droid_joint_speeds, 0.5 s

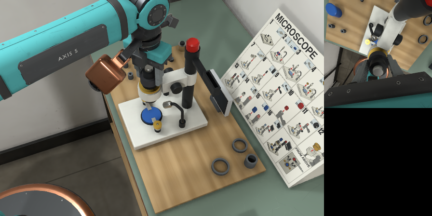R joints -30 -6 97 -1 88 160, 529 268 222, 1 -1 -100, 77 -64 1, 49. Camera 488 -284 864, 8 57 -82, 99 -14 -1

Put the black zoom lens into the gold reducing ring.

[0.00, 0.00, 0.03, 0.00, -0.03, 0.00, 0.64]
